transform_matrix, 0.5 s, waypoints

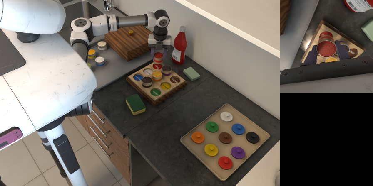R 777 146 102, 0 -1 -100, 71 -71 0, 50. Base. Camera 52 -574 951, 43 51 -75, 77 -63 1
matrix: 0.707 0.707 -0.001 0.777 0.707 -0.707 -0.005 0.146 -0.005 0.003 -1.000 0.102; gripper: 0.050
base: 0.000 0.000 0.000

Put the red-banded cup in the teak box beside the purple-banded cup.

matrix: 0.708 0.706 -0.001 0.778 0.706 -0.708 -0.005 0.147 -0.004 0.003 -1.000 0.059; gripper: 0.041
